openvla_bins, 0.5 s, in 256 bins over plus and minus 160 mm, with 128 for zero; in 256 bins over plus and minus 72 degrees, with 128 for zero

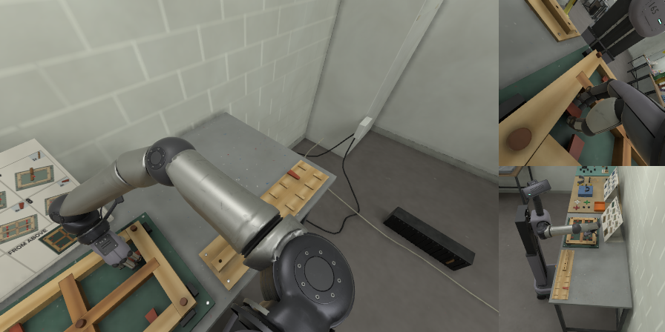R -317 251 537, 1 66 75, 76 49 -44, 16, tips 12 23 104, 21 51 105, 6 53 106, -9 36 47. Base. Head -56 48. Camera 588, 0 -67 -74

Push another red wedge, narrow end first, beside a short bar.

129 127 129 128 129 129 4 128 125 129 128 130 129 128 130 129 128 128 128 128 128 128 128 128
